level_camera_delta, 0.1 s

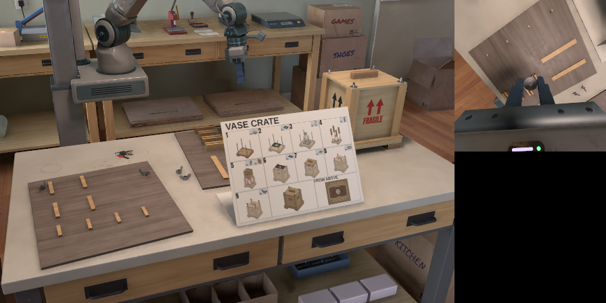R 57 496 1613, 14 99 -4, -17 -2 -99, 25. Base. Camera 776, 1 44 90, 100 -1 0

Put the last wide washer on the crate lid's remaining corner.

R544484528500500500492 B500500500
